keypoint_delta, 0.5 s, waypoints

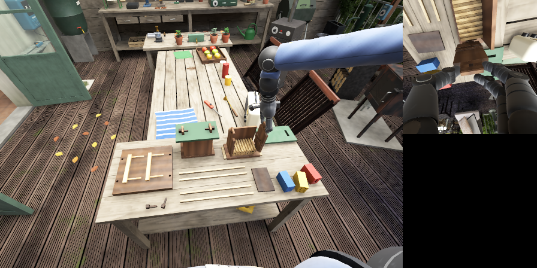R 332 634 643, 23 97 5, 9 -7 99, 35, tips 0 -30 177, 15 35 179, -15 20 175. Base. Camera 863, 0 73 68, 100 0 0

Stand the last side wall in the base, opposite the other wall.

R480511511507497517504499487t500511497i500481495m500500500 B500500500
